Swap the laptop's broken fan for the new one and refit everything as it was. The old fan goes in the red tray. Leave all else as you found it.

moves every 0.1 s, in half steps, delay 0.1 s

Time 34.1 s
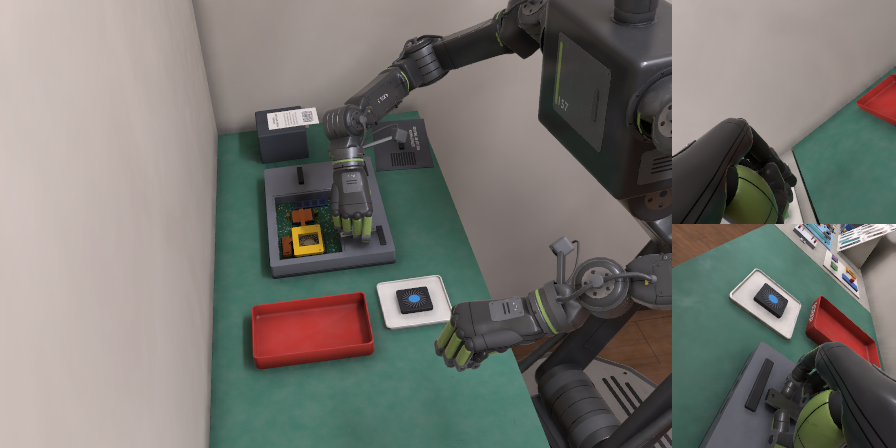C537 R496739554500600497509497400005t517530606i519555607m507545563r490543556l478542551e532690640 L525700433458591500591542500000t522456581i517452625m506456574r490460566l478461560e637645415

Rt500501500i500498499
Rt500501500i500499500
Rt500498500i500502500
Rt500495500i500504500
Rt499493500i499511500m500499503r500499502l500499501
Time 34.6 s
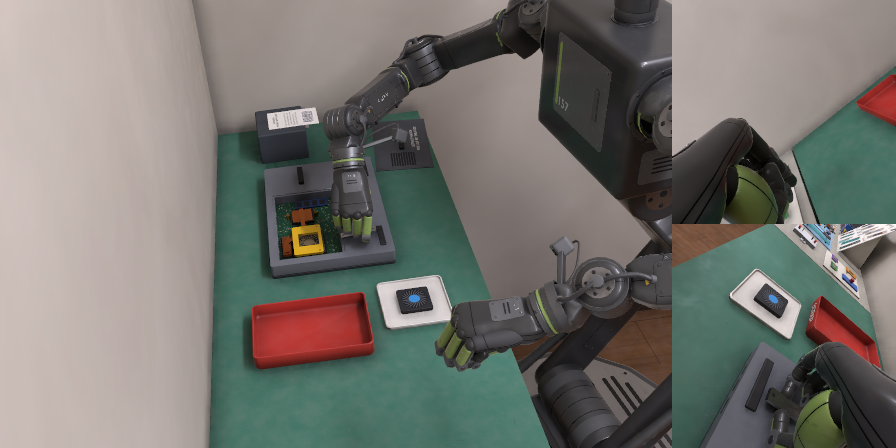C537 R496739554500600497509497400005t518530606i519556607m507545563r490543556l478542551e532690641 L525700433458591500591542500000t522456581i517452625m506456574r490460566l478461560e637645415

Rt499493500i498512500m500500506r501497503l500500503
Rt499494501i498511500m500498507r500499505l500499503
Rm499500506r500499503l501498506
Rt501503501i500500501m499500506r500499507l501498506
Ri500497501
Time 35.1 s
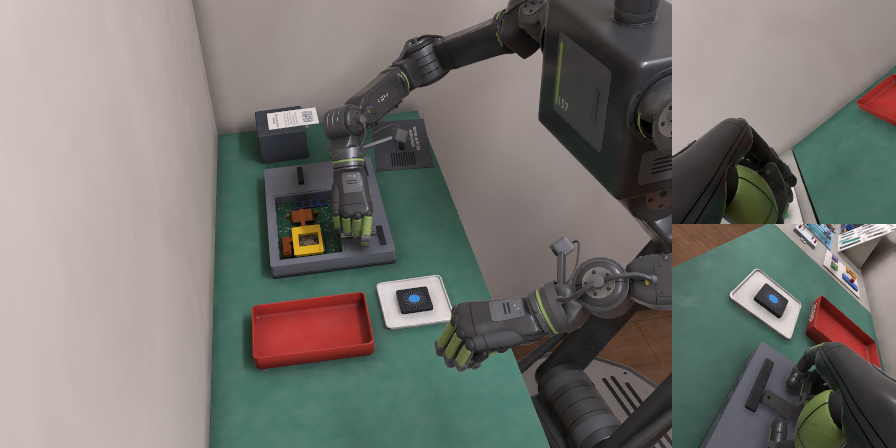C537 R496739554500600498509498400020t516522606i517570607m506543571r490541561l478540556e532690641 L525700433458591500591542500000t522456581i517452625m506456574r490460566l478461560e637645415

R502490501
R502472501t500501500i500498500
R499458502t500505498i501495497m500500498r500501498l500500498
R501458503t501509497i502491496m500500497r500500497
R504468501t500501500i500498500m501500500r500500501l500500501
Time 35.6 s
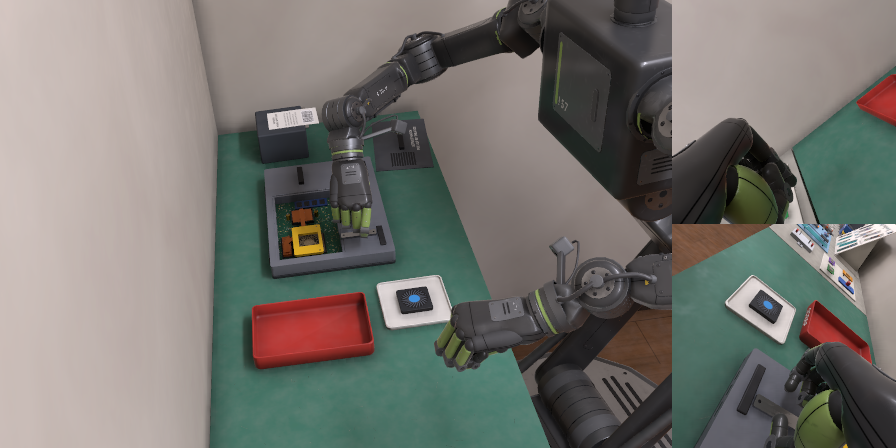C537 R496734554500600498509498400012t517528605i518565606m506543573r490540565l479539558e531689641 L525700433458591500591542500000t522456581i517452625m506456574r490460566l478461560e637645415

R502484501i499503502m500500502
Rr500500502
hold
hold
Rt500499502i500502502m500500501
Rt501494509i499509511m500499510
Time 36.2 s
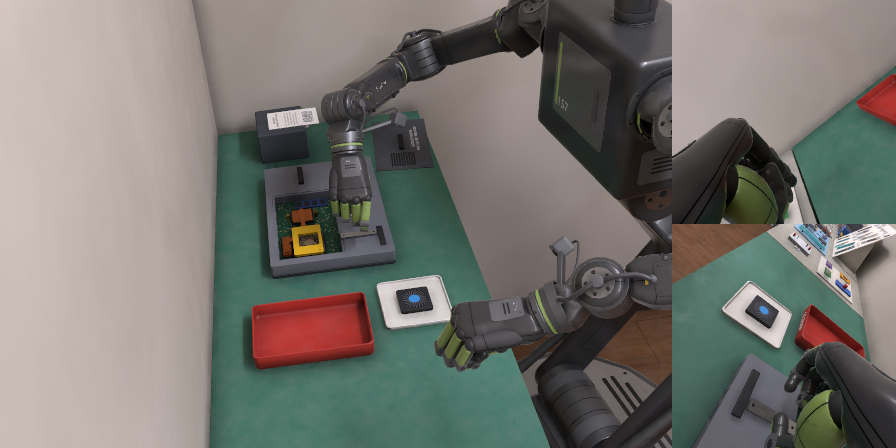C537 R496731554500600498509498400013t517527606i517566608m506543574r490540566l478539560e531687641 L525700433458591500591542500000t522456581i517452625m506456574r490460566l478461560e637645415

Rt500480517i499522517m499513533
Rt498468515i502533513m499542547
Rt498469508i504528505m500555539
Rt500481501i506515500m501544517
Rt499493499i505504500m501522502
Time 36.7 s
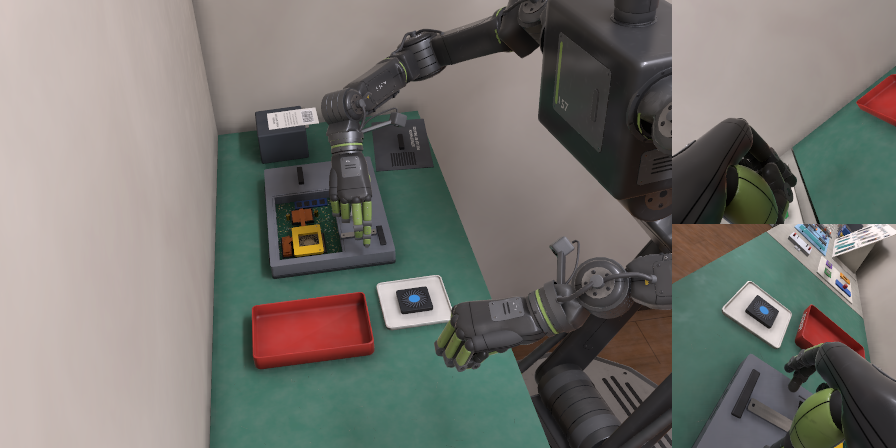C537 R496731554500600498509498400078t516497625i518601625m505579623r490540566l478539560e531687641 L525700433458591500591542500000t522456581i517452625m506456574r490460566l478461560e637645415

Rt499497499i503501500m501513499
hold
R501492503500502500500t499512501i501491501m500489500
R499482502500504500500t500515501i501488501m500489500
R495478502500510500500t500514500i500488500m500489499
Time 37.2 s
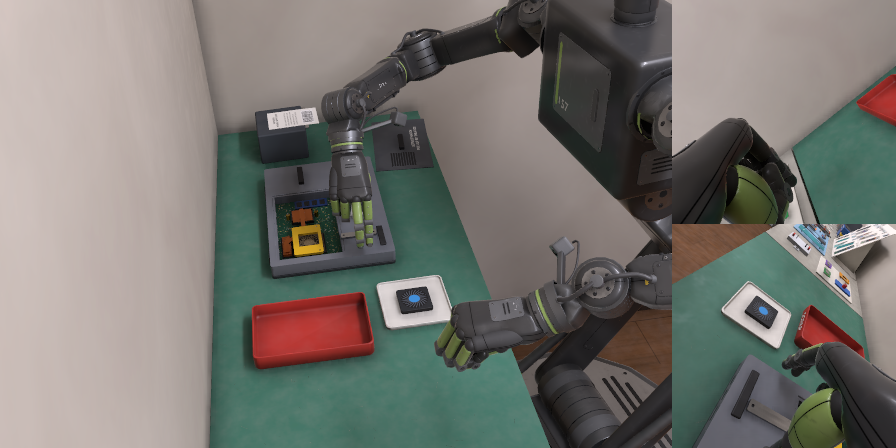C537 R496730554500600498508498400088t515495625i524599626m506598626r490540566l478539560e531687641 L525700433458591500591542500000t522456581i517452625m506456574r490460566l478461560e637645415

R489486502500520500500t500503500i500491500m500496500
R482494502500530500500t500504500i500497500m500495500
R480498502500534500500t500504500i500501500m500499500
R480496502497536501500t500511500i500499500m500498500r500500499l500500499
R480496504499536502500t500501500i500500499r499500500
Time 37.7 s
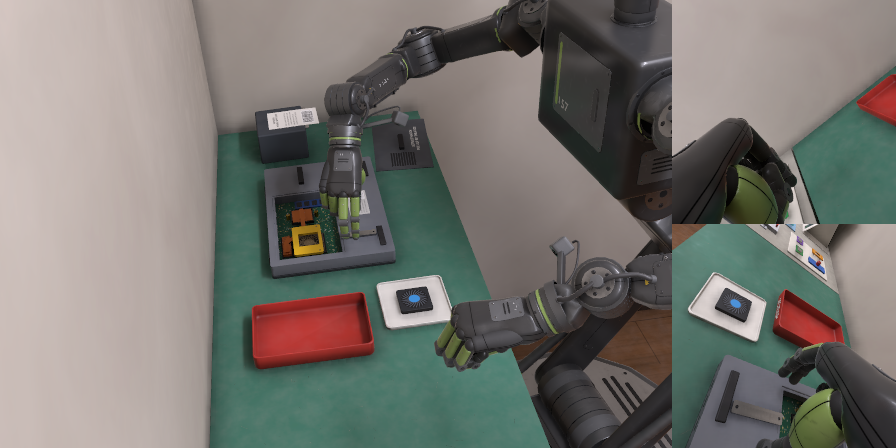C537 R492728554500600498485498401069t515506624i524590626m506590625r490540566l478539560e531686642 L525700433458591500591542500000t522456581i517452625m506456574r490460566l478461560e637645415

R480498502500534500500t500507500i500495500m500494500r500500499l501500498e506514496
R482498496500532500500t500496500i500499500m500498500r500500501l501500500e521562469
R482498498500532500500e541612436
R480500504500534500500l500500501e552626410
R481502506502536501500e550608397
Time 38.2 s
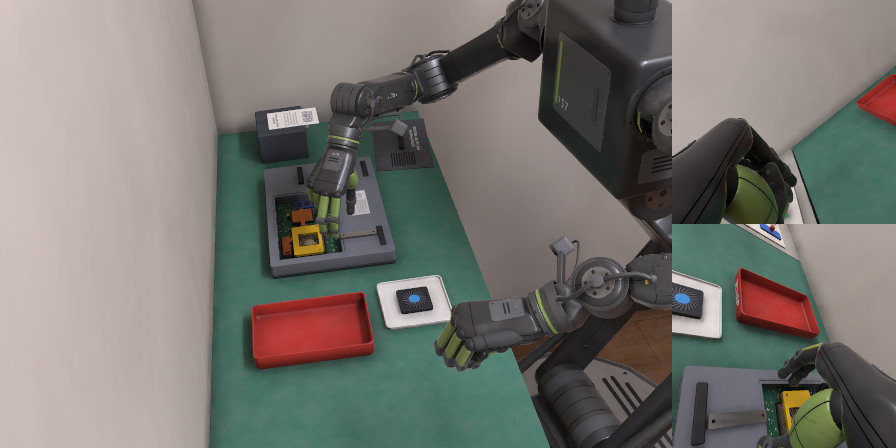C537 R486727553499600497455498411065t515508625i524587626m506587625r490540566l479539559e536699636 L525700433458591500591542500000t522456581i517452625m506456574r490460566l478461560e637645415

R482500504503538499500e543582394
R480500504503538499500e536560396
R480500504502536501500e530544400
R480498502502536501500e528532402
R480498502502536501500e522520406
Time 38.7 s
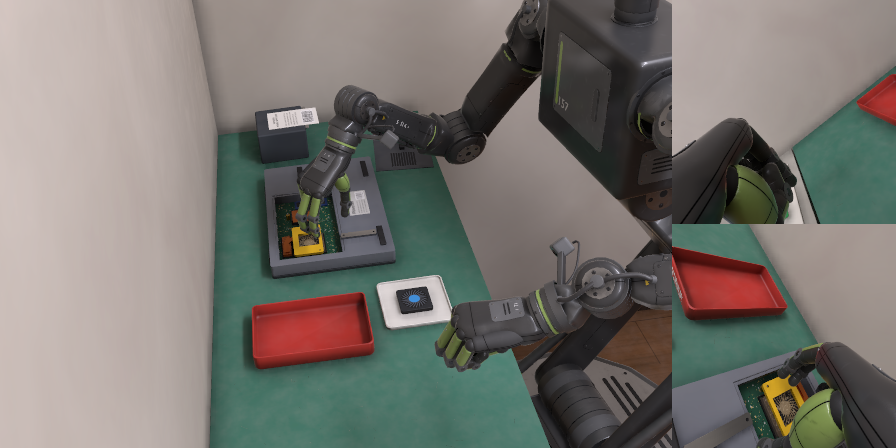C537 R480728554499600498427498432066t515507624i524587626m506587625r490540566l479539560e547720610 L525700433458591500591542500000t522456581i517452625m506456574r490460566l478461560e637645415

R484498503502526501500e515510433
R492500506500512500500e505504468
R496498505500504500500
hold
hold
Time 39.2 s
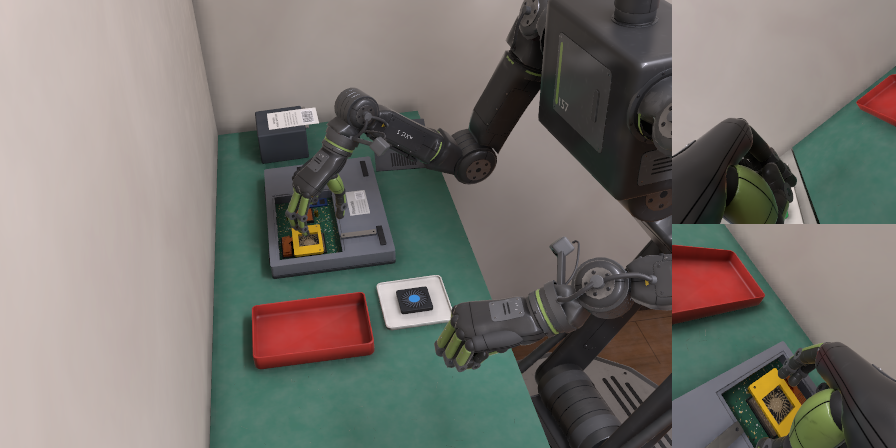C537 R476728554500600498417499445066t515507624i524587626m506587625r490540566l479539560e551723596 L525700433458591500591542500000t522456581i517452625m506456574r490460566l478461560e637645415

hold
R502482501500496500500
R502466501500494500500
R501450503500492500500e470482507
R501444503500490500500
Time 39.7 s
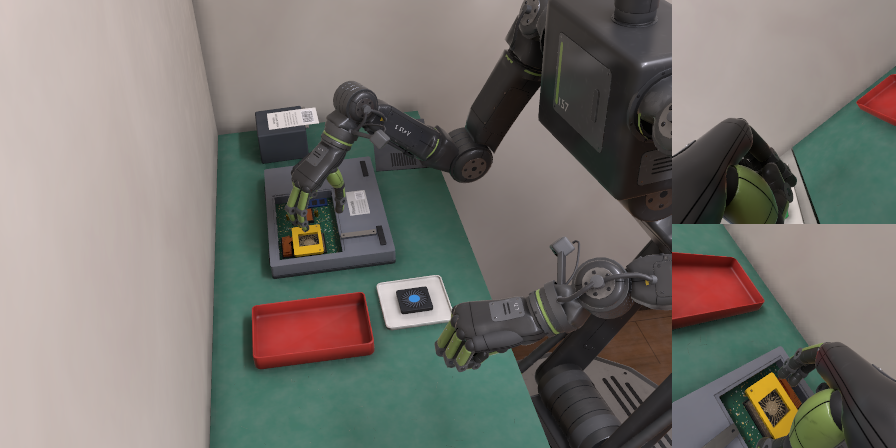C537 R476724554500600499418499443066t515507624i524587626m506587625r490540566l479539560e548722595 L525700433458591500591542500000t522456581i517452625m506456574r490460566l478461560e637645415

R501450503500490500500
R501464503500494500500
R501480503e485492506
hold
hold
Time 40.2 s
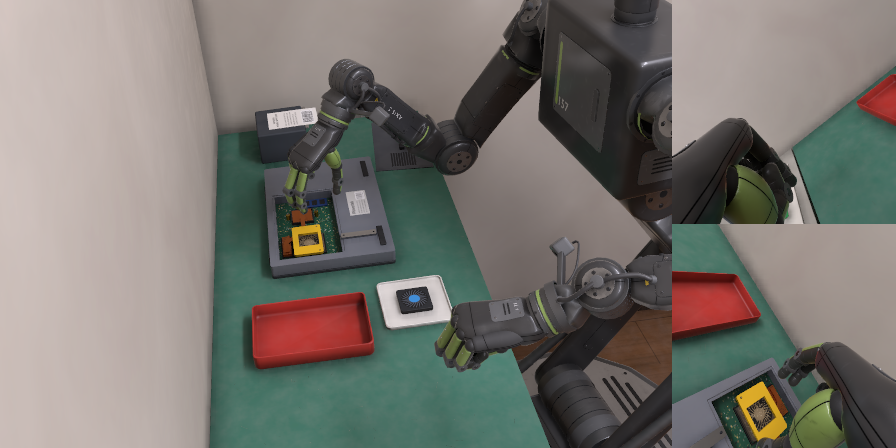C537 R476714554500600499422499438066t515507624i524587626m506587625r490540566l479539560e541717596 L525700433458591500591542500000t522456581i517452625m506456574r490460566l478461560e637645415

hold
hold
R500498500499496502500
R500494494496492505500e499498510
R498490487495488509500e495496521
R500488477494482513500e491492531
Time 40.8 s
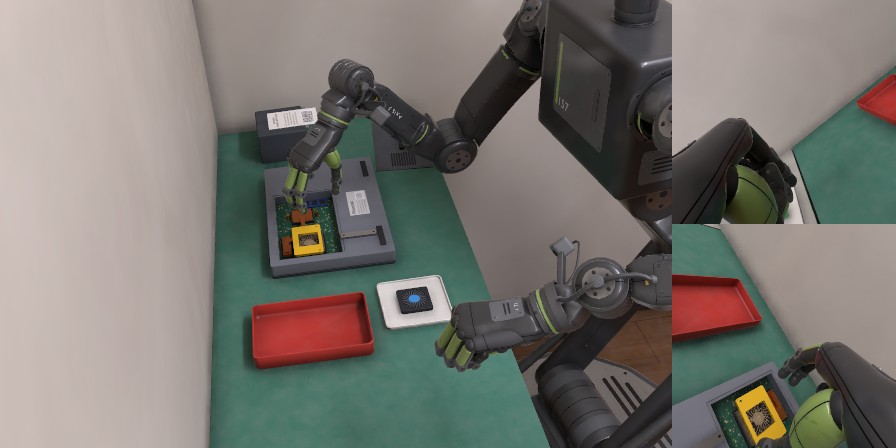C537 R476713553497600497424496435066t515507624i524587626m506587625r490540566l479539560e541717598 L525700433458591500591542500000t522456581i517452625m506456574r490460566l478461560e637645415

R503486467491474514500e490490541
R507486460487468514500e489488549
R517488457482466515500e491484558
R528488455477464511500e492480567
R538490456475462506500e494474572
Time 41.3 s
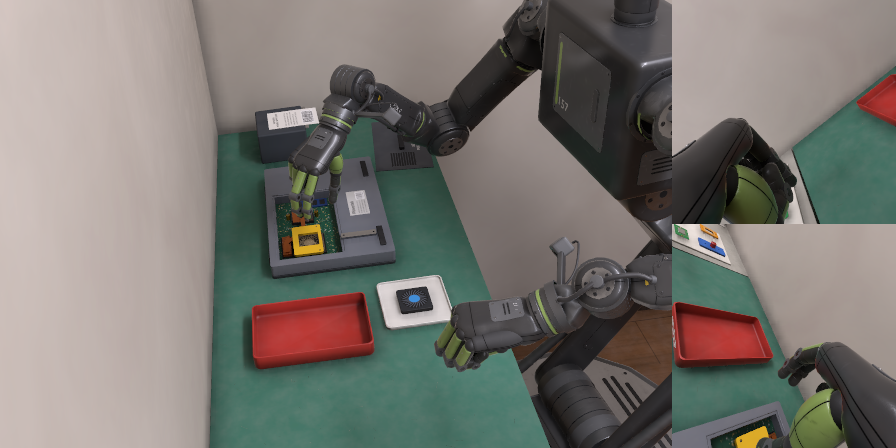C537 R478710542487598484445480419066t515507624i524587626m506587625r490540566l479539560e538714609 L525700433458591500591542500000t522456581i517452625m506456574r490460566l478461560e637645415

R547496461471464498500e495470575
R552498471469470491500e499466578
R555500483467476484500e502460581
R550500496465484479500e506456580
R541502510467494474500e511454578
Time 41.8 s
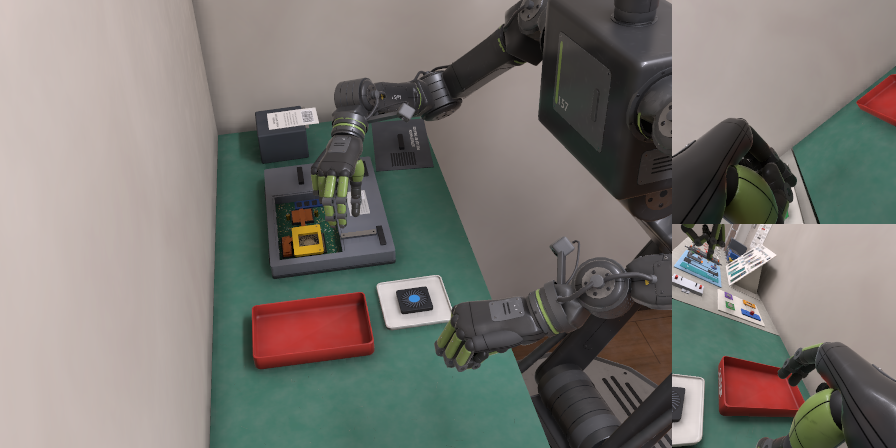C537 R492710532501590457467460415066t515507624i524587626m506587625r490540566l479539560e537705629 L525700433458591500591542500000t522456581i517452625m506456574r490460566l478461560e637645415

R529502521469504468500e513452572
R513502530471514467500e515450567
R500506538475522468500e517452561
R489508545481526470500e518454553
R482510547484528473500e517458544
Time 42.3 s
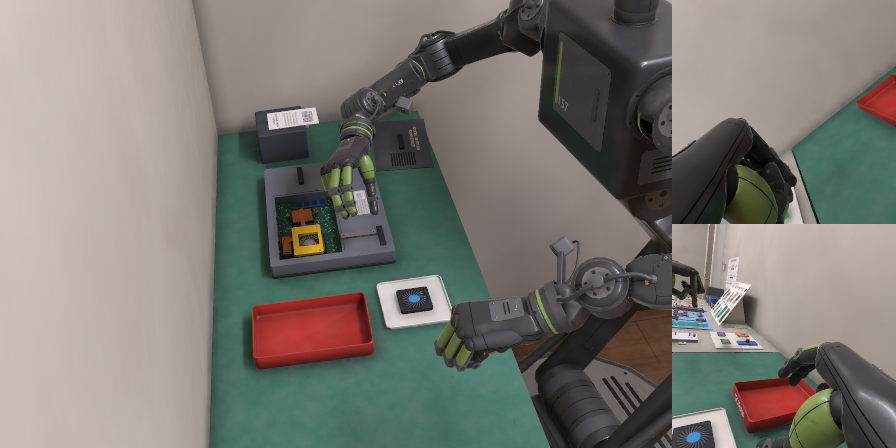C537 R496710538518573434445452432066t515507624i524587626m506587625r490540566l479539560e541692648 L525700433458591500591542500000t522456581i517452625m506456574r490460566l478461560e637645415

R477512547487528476500e517464536
R478514545492526480500e516470529
R481512538494520485500e512476521
R486508527497514490500e507482515
R493504514499508496500e504490508
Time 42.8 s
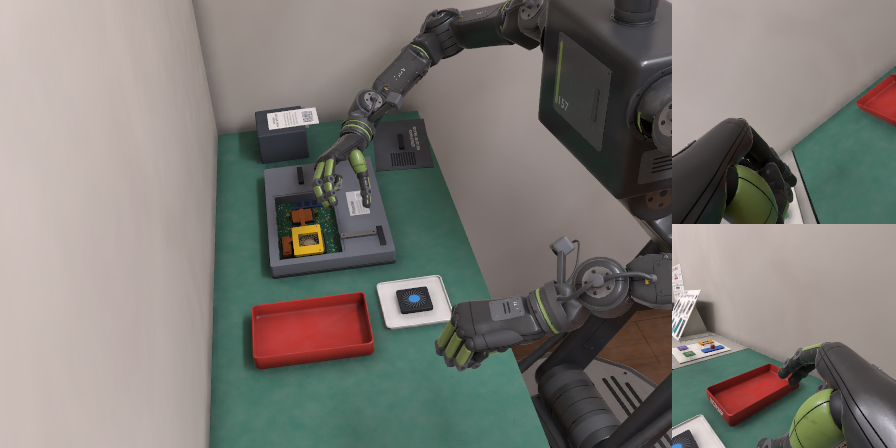C537 R490714549514564424423459451066t515507624i524587626m506587625r490540566l479539560e545683657 L525700433458591500591542500000t522456581i517452625m506456574r490460566l478461560e637645415

hold
R501498503
R502498501500500500500
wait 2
R498494499497502501500
R489486494495504502500
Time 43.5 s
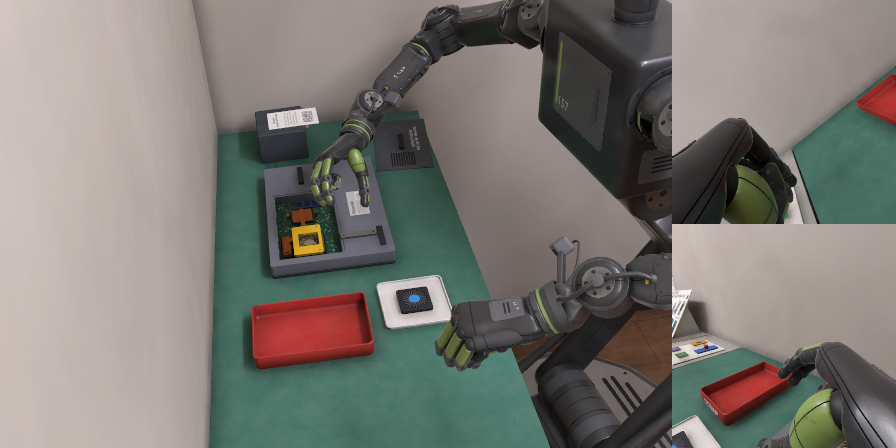C537 R490714550513564424422460453066t515507624i524587626m506587625r490540566l479539560e545681658 L525700433458591500591542500000t522456581i517452625m506456574r490460566l478461560e637645415

R481476489492508506500e490500492
R470466483488514511500e484498490
R460458482485518512500e481500487
R450454481483524511500e477502481
R440456484486528510500e474500478
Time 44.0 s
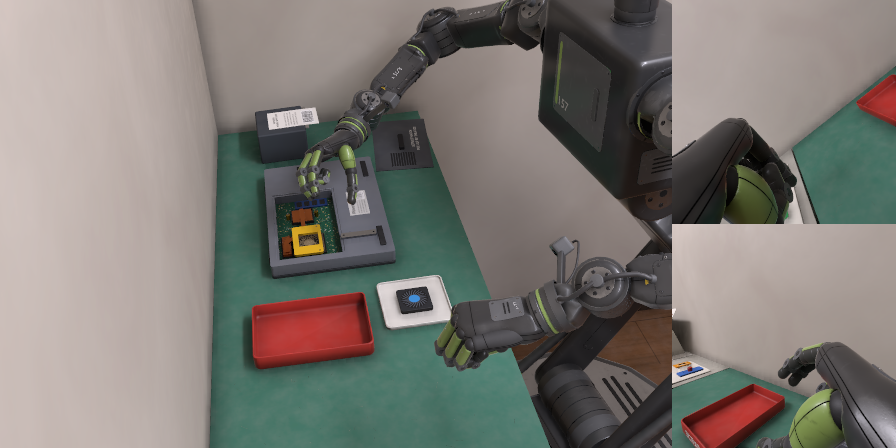C537 R482707546501557418420451464066t515507624i524587626m506587625r490540566l479539560e542682656 L525700433458591500591542500000t522456581i517452625m506456574r490460566l478461560e637645415

R434462488491534508500e471498475
R433472492499538504500e467496472
R434484496506538500500e466494471
R439498500515538494500e462490468
R450514504523538489500e462486468
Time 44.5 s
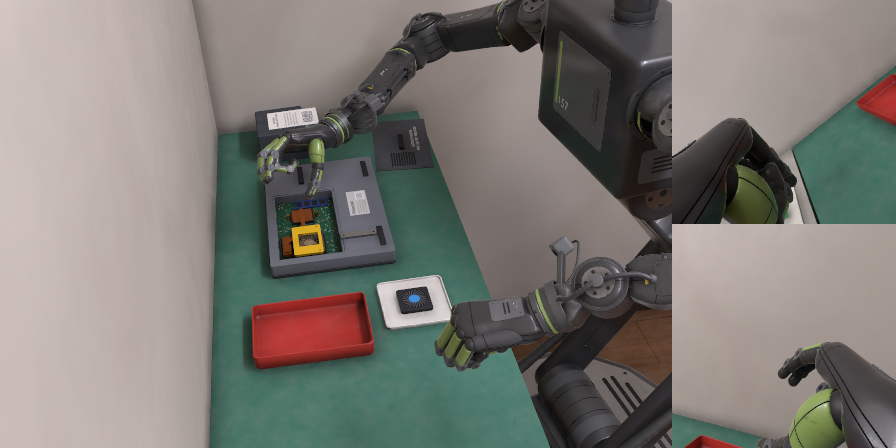C537 R463699543473553420416446492066t515507624i524587626m506587625r490540566l479539560e534681649 L525700433458591500591542500000t522456581i517452625m506456574r490460566l478461560e637645415

R466528507532534481500e463482466
R480540508539526478500e465480467
R496544511545518473500e467476467
R512546515548512470500
R525544515549508468500
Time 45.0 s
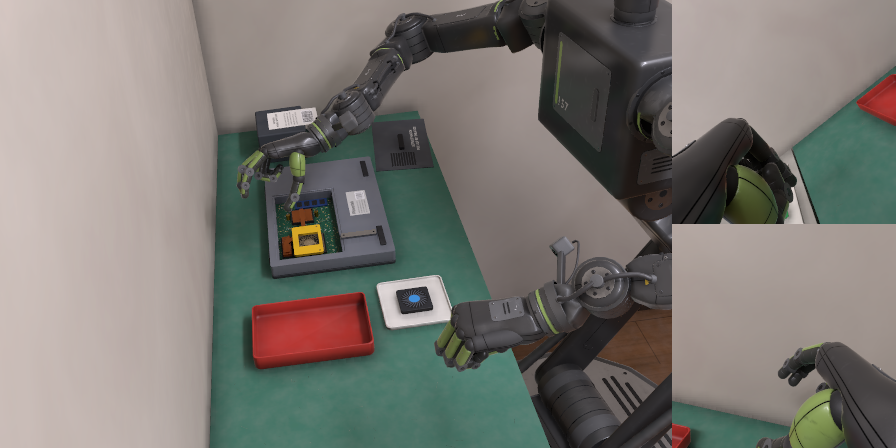C537 R455709546467580450408462501066t515507624i524587626m506587625r490540566l479539560e525676640 L525700433458591500591542500000t522456581i517452625m506456574r490460566l478461560e637645415

R534538518546502469500
R538530517544496471500
R538522517539494473500
R535514516531494479500
R529508514522494484500
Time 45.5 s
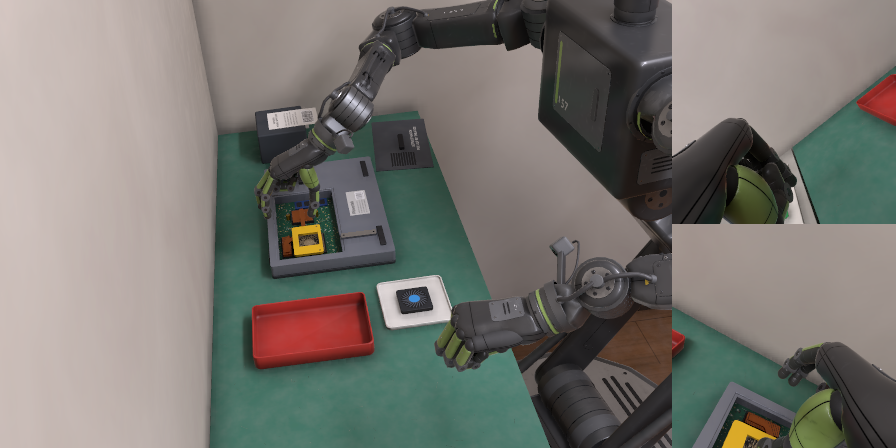C537 R463719551489598485401487491066t515507624i524587626m506587625r490540566l479539560e518670633 L525700433458591500591542500000t522456581i517452625m506456574r490460566l478461560e637645415

R519506511515496488500
R509500505506498494500
R503498503
hold
R501498503500500500500
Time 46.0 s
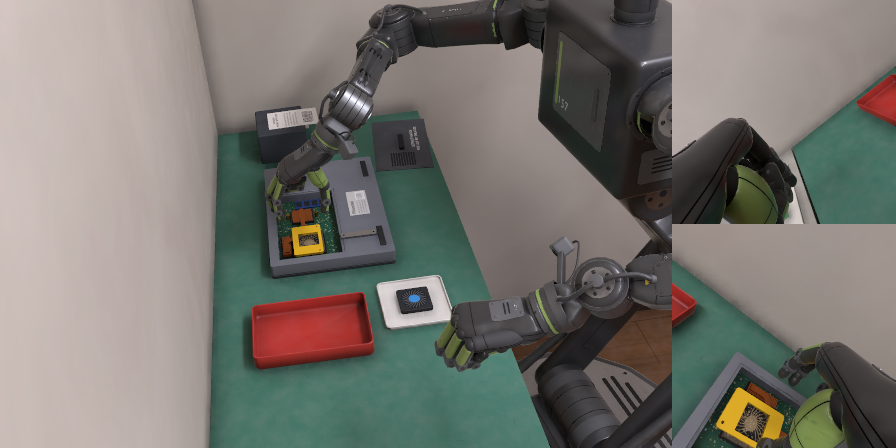C537 R469721554500600500401500486066t515507624i524587626m506587625r490540566l479539560e517668631 L525700433458591500591542500000t522456581i517452625m506456574r490460566l478461560e637645415

hold
R501508503
R501526503
R501538503
R499538502
R501530503500500500500
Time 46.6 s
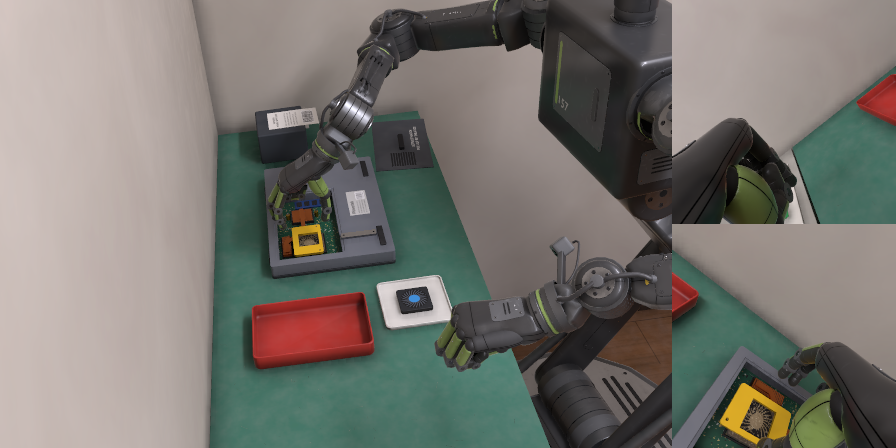C537 R469727554500600500401500486066t515507624i524587626m506587625r490540566l479539560e517670631 L525700433458591500591542500000t522456581i517452625m506456574r490460566l478461560e637645415

hold
hold
R502498501
hold
R501504504
R502514507e499496502
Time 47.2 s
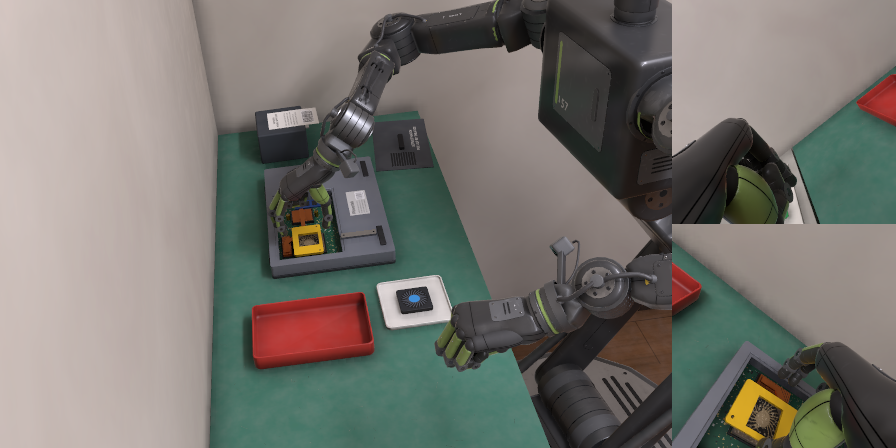C537 R469730554500600500401500486066t515507624i524587626m506587625r490540566l479539560e518672631 L525700433458591500591542500000t522456581i517452625m506456574r490460566l478461560e637645415

R503520510e501502503
R502518507
R502518505
R501518503
R502514501
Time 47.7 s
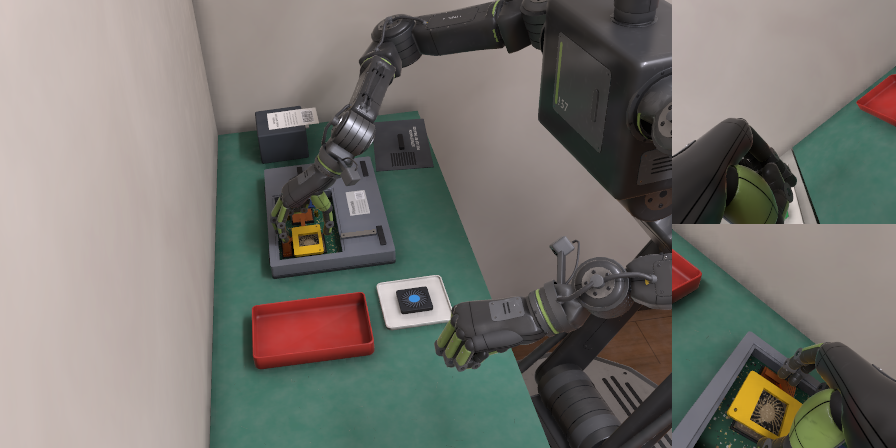C537 R469736555500600500401500487066t515507624i524587626m506587625r490540566l479539560e518674631 L525700433458591500591542500000t522456581i517452625m506456574r490460566l478461560e637645415

hold
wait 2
Rt500505500i500496500m500495500
hold
Ri500496500m500495500
Rt500504500i500495500m500495500
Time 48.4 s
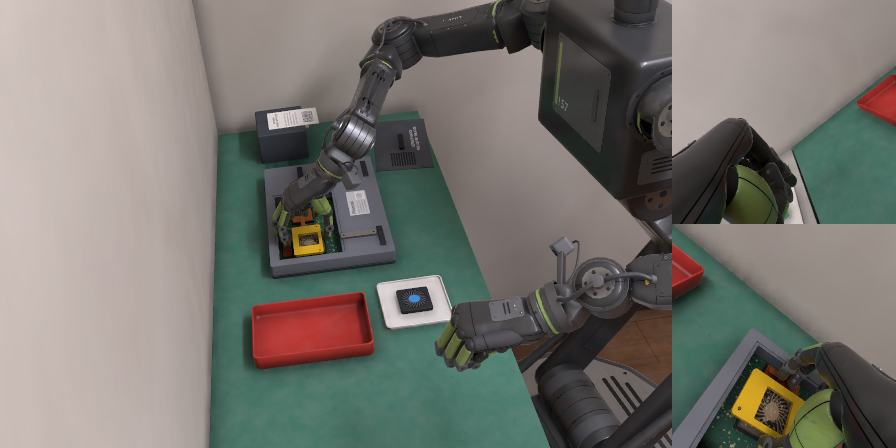C537 R469737555500600500401500487062t515509625i524586626m506585625r490540566l479539560e518675631 L525700433458591500591542500000t522456581i517452625m506456574r490460566l478461560e637645415

Rt500504500i500495500m500495500
Rt500504500i500495500m500495500
Rt500504500i500495500m500495500
Rt500499500i500495500m501500500
Rt499500500i500499500m500499500
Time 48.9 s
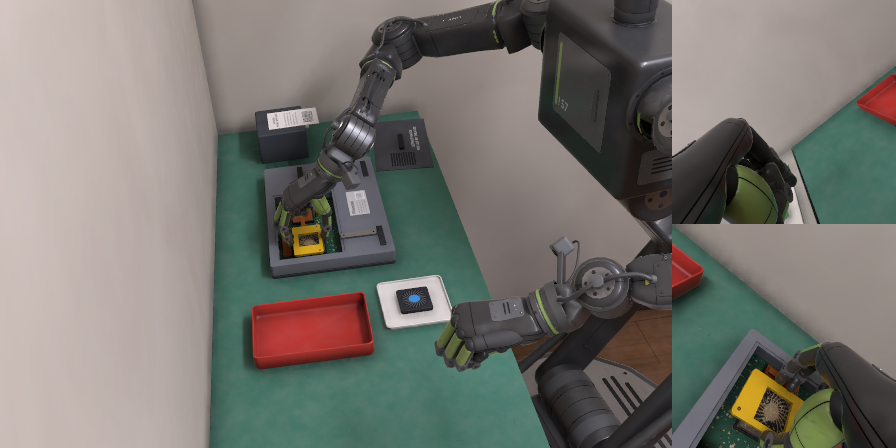C537 R469737555500600500401500487050t515514625i524578626m506578626r490540566l479539560e518675631 L525700433458591500591542500000t522456581i517452625m506456574r490460566l478461560e637645415

Rt500505499i500499499m500497499r500500499
Rt500508499i500497499m500496499r500500497l500500498
hold
Rt500508499i500496500m500495499r500500497l501500497
Rt501507499i500496500m500495499r500500497
R501500503t501507499m500494499r500500497l501501498
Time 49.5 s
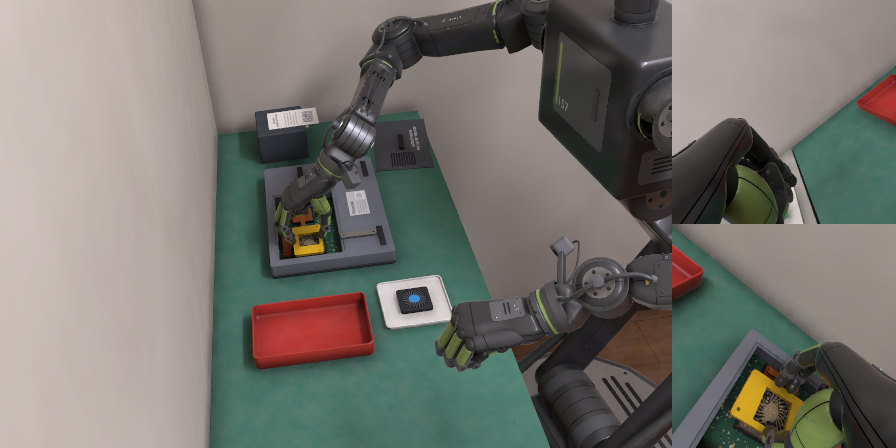C537 R469737555500600500401500487041t515519624i524574625m506576625r490540563l479539557e518674631 L525700433458591500591542500000t522456581i517452625m506456574r490460566l478461560e637645415

R501496503t501508500i499497500r500500497l500500498
R501492503r500500497l500500498
R501490503t500508499l500500498
R504488501i500497499r500501498l500501498
R504484501
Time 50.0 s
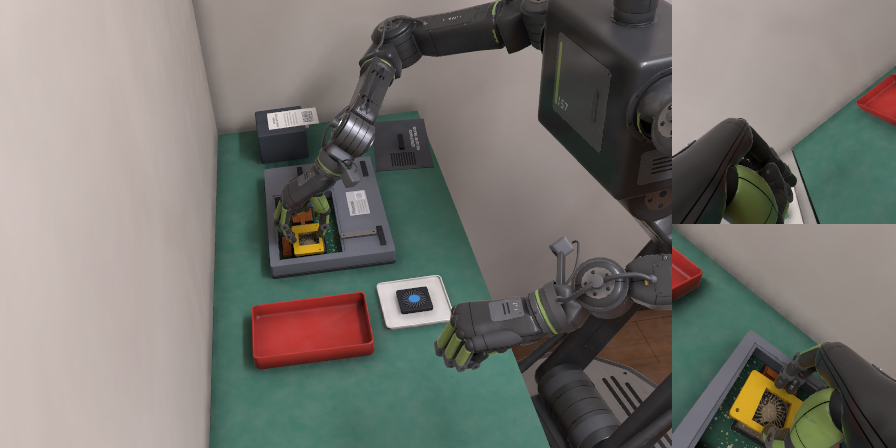C537 R469736555500600500401500487040t515520625i523573625m507575625r490540560l479540554e518674631 L524700433458591500591542500000t522456581i517452625m506456574r490460566l478461560e637645415

R502480501
R499476502r500501498l500501498
R501480503
hold
Rr499501499
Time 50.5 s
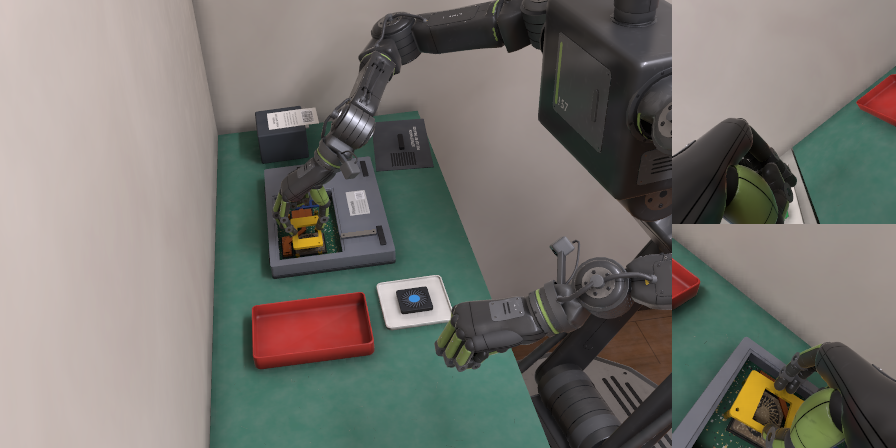C537 R469731555500600500401500487038t515520624i523570624m507576626r491541557l478541551e518672632 L525700433458591500591542500000t522456581i517452625m506456574r490460566l478461560e637645415

hold
hold
R501486509
R504474520
R511478548
R517492574e532484560
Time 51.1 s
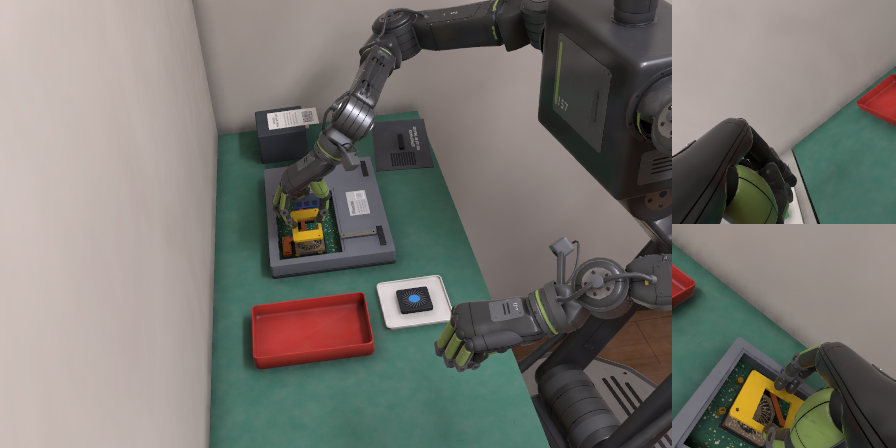C537 R470728558500600500401500486038t515520624i523570624m507576626r490542556l478541551e519671633 L525700433458591500591542500000t522456581i517452625m506456574r490460566l478461560e637645415

R519498591e545480573
R519498599e552476575
R520500602
R522500601
R522500601
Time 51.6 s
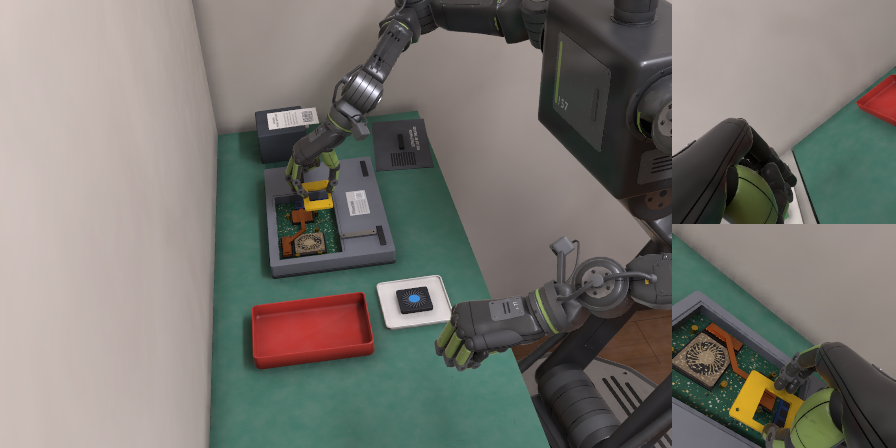C537 R474728583500600500401500487038t515520624i523570624m507576626r490542556l478541551e531666652 L525700433458591500591542500000t522456581i517452625m506456574r490460566l478461560e637645415

R520498600
R520498596
R517502586
R511516559
R507528530
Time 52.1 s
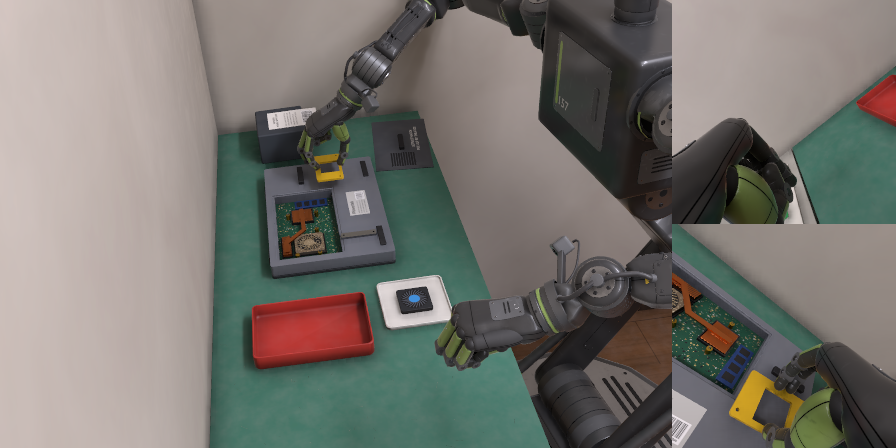C537 R479728608500600500401500487038t515520624i523570624m507576626r490542556l478541551e550659667 L525700434458591500591542500000t522456581i517452625m506456574r490460566l478461560e637645415

R503528510
R501520503
R500510500
hold
hold
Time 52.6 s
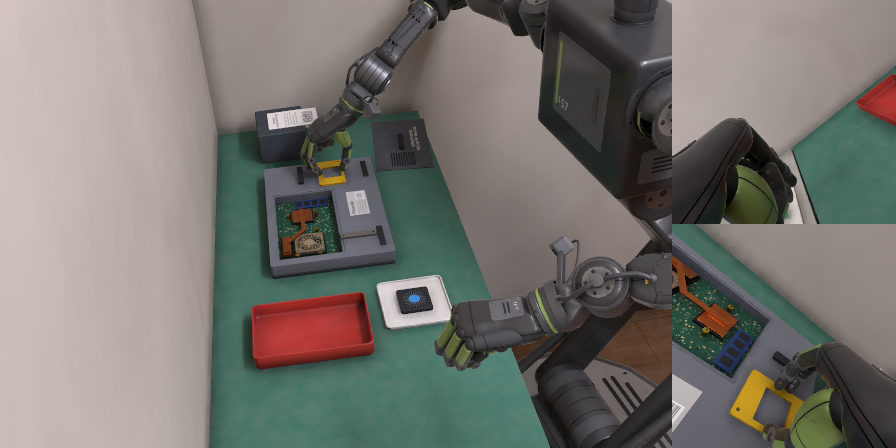C537 R480734610500600500401500487038t515520624i523570624m507576626r490542556l478541551e551659668 L525700433458591500591542500000t522456581i517452625m506456574r490460566l478461560e637645415

hold
Rt501505499i500501500m500495498r500501501
R502496501t500498500i500508501m500501499r500499502l500499501
Rt500489500i500514501m500509500r500499505l501498505
R500494500t500486500i500515501m500511500r500498509l501498508
Rr500499507
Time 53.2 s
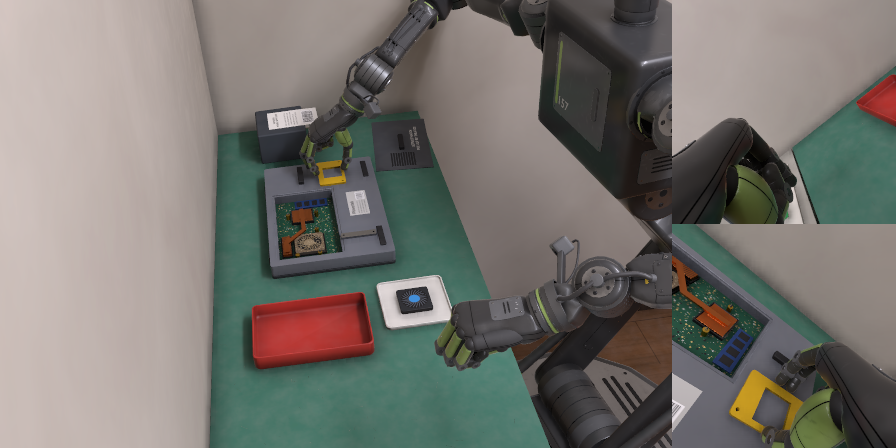C537 R480734610500600500401500487051t515515624i523581625m507581625r490541560l478540554e552659668 L525700434458591500591542500000t522456581i517452625m506456574r490460566l478461560e637645415

R503496499
R502496501r500500502
R502492501r500500501
R500488500
R500482500
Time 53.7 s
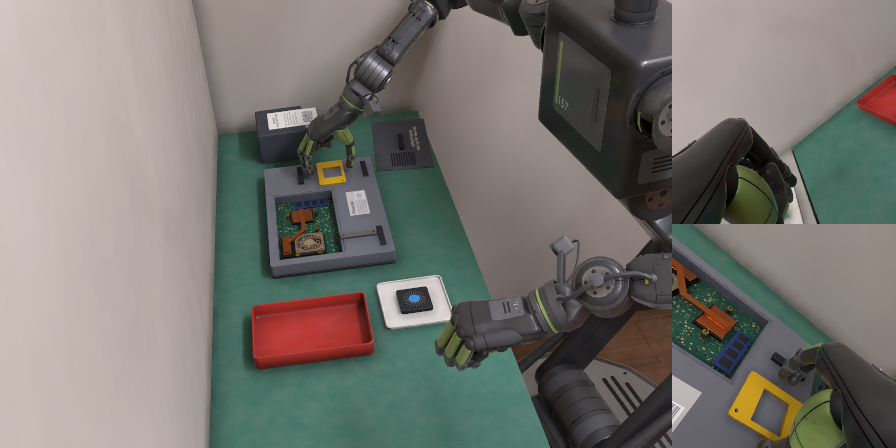C537 R480733610500600500401500487066t515506624i523587626m507587625r490540566l479539559e552659668 L525700434458591500591542500000t522456581i517452625m506456574r490460566l478461560e637645415

R502476501
R502472501
R502480501
hold
R500498500
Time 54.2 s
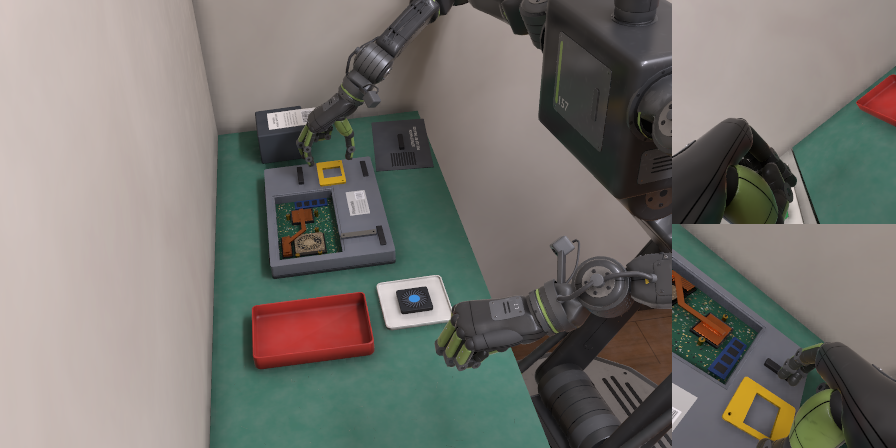C537 R480728610500600500401500487066t515506624i523587626m507587625r490540566l479539559e553658669 L525700433458591500591542500000t522456581i517452625m506456574r490460566l478461560e637645415

hold
hold
hold
R497498484t500513500i500489500m500488500
R491498465
R482498443t500513500i500489500m500488500
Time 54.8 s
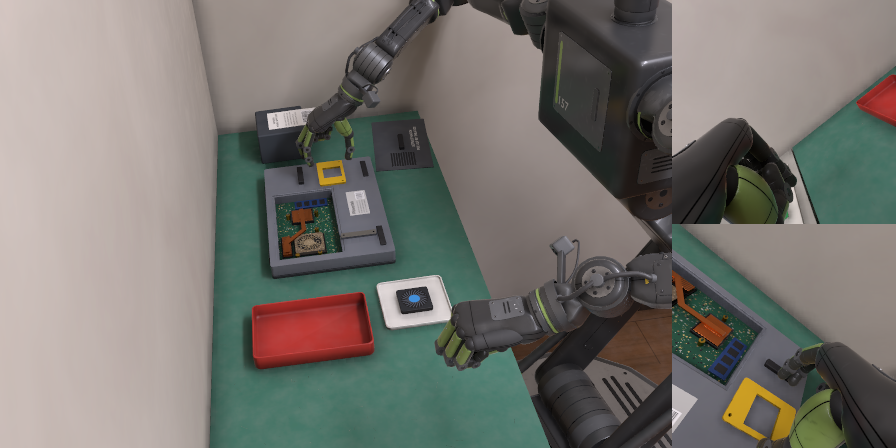C537 R480728608500600500401500487062t515508624i523585626m507585625r490540566l479539559e552658668 L525700434458591500591542500000t522456581i517452625m506456574r490460566l478461560e637645415

R475500426t500510500i500488500m500488500e438520460
R471500412t500509500i500489500m500490500e427520447
R471498405t500508500i500494500m500495500
R472498404t500502500i500497500m500497500
R473500406m499500500
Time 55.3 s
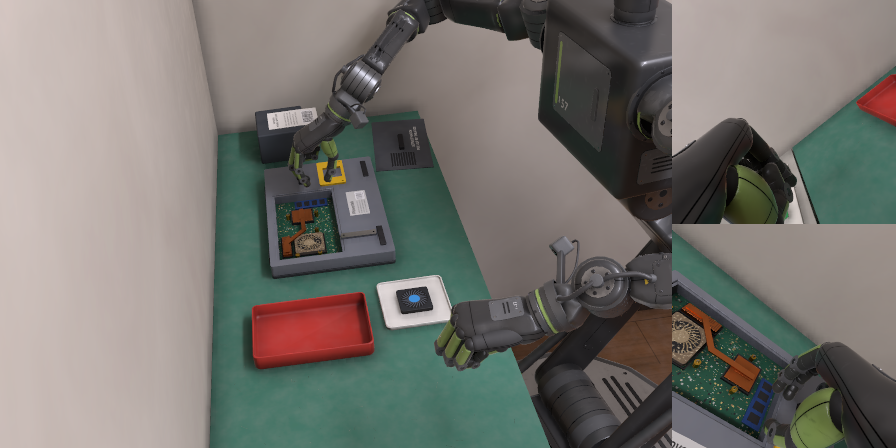C537 R473728588500600500401500487026t515526624i523567626m507566625r490540566l479539559e536664657 L524700433458591500591542500000t522456581i517452625m506456574r490460566l478461560e637645415

R476508418t500502499i500496499m500497499r500500499
R480514434t500502500i500499500m500499500r500501500
R490524463t500503499i500498499m500498499r500500499
R498528487t500506499i500497499m500497499r500500498l500500498
R502518501t500500501i500501500m500501500r500500501l500500501
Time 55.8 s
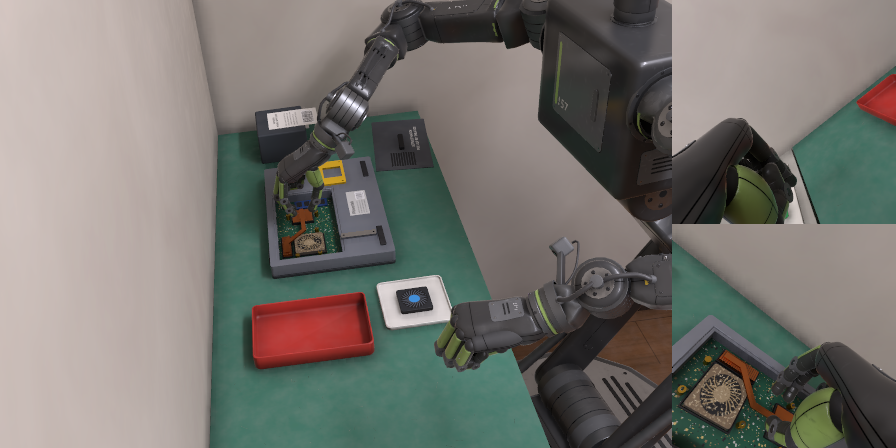C537 R467731569500600500401501487021t515528624i523564625m506565625r490541566l479539559e523670641 L524700433458591500591542500000t522456581i517452625m506456574r490460566l478461560e637645415

Rm500502501r500500501l500500501
R501498503
Rt500499500
R500500500
R499508502
R499516504499502502500
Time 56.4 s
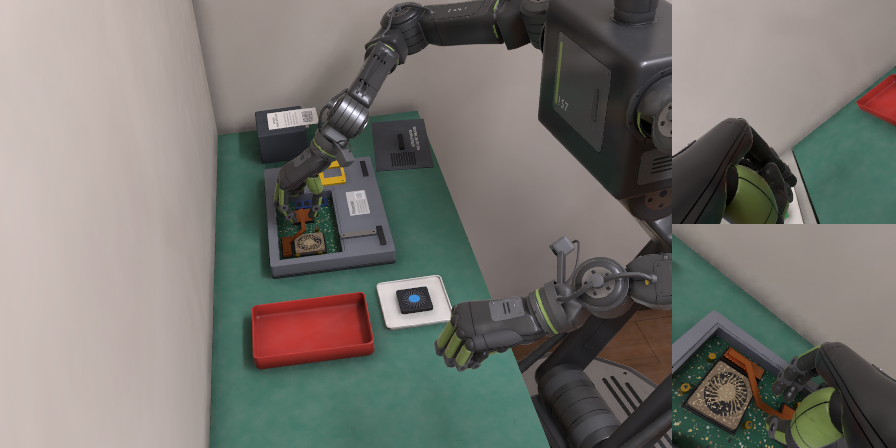C537 R467734568500600500401500487022t515529625i523565625m506565625r490540566l479539560e523671641 L525700433458591500591542500000t522456581i517452625m506456574r490460566l478461560e637645415

R499520504
R499520504
R499518502e498502495
R500514500
R502506501
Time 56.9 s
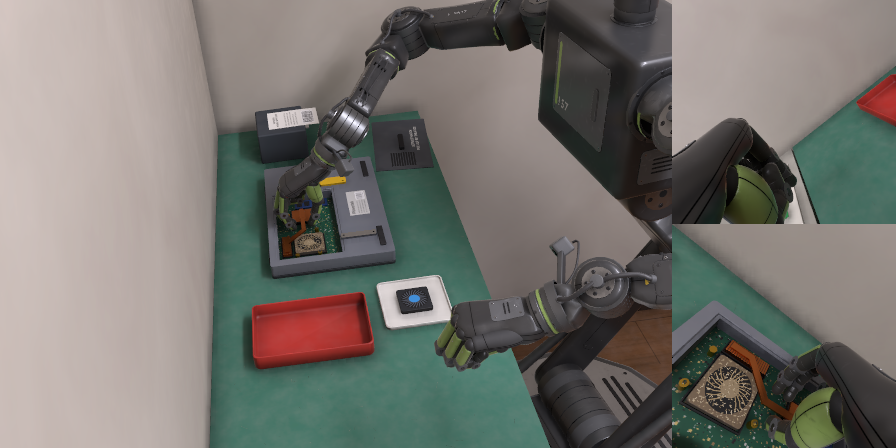C537 R466739569500600500401500488022t515528624i523565625m506565625r490540566l479539560e523673640 L525700433458591500591542500000t522456581i517452625m506456574r490460566l478461560e637645415

hold
hold
R501502503
Rt500499500
hold
R501500503
hold
Rt500499501
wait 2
Rt500505500i500495500m500495500
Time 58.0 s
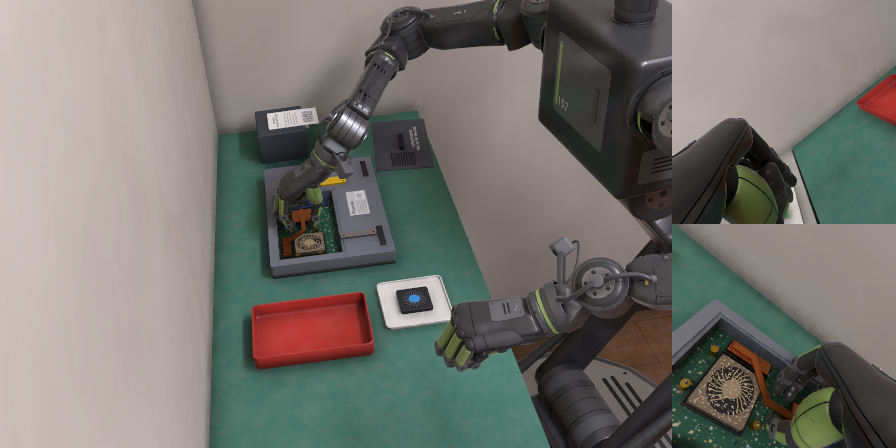C537 R466740568499600500401499488022t515529625i523565625m506565625r490540566l479539560e523673640 L525700433458591500591542500000t522456581i517452625m506456574r490460566l478461560e637645415

Rt500506500
Rt500506500i500495500m500495500
R501500503t500506500i500495500m500495500
Rt500507499i500495500m500495500
Rt500507499i500495500m500495500
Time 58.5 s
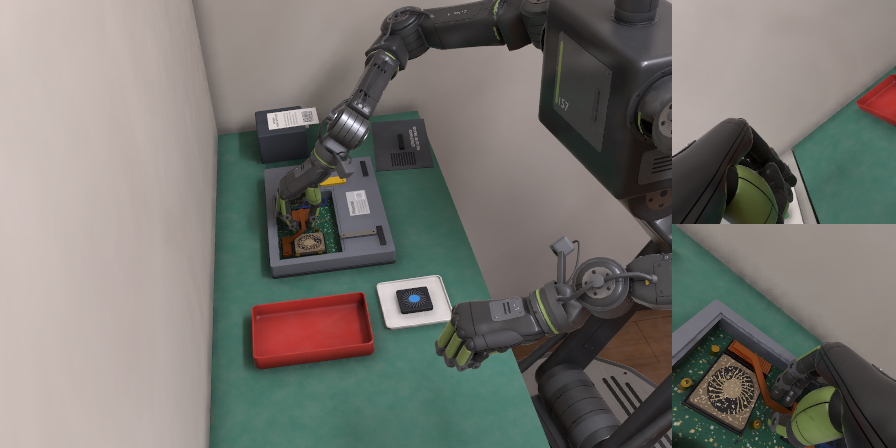C537 R466740568500600500401500487010t515534625i524558626m506558625r490540566l479539560e523673640 L525700433458591500591542500000t522456581i517452625m506456574r490460566l478461560e637645415

Rt500502499i500495500m500495500
Ri500496500m500495500
Rt501508497i499497498m500498498
Rt501515496i499496498m499496497r500500497l500500497
Rt502521493i498494497m499494496l501500497
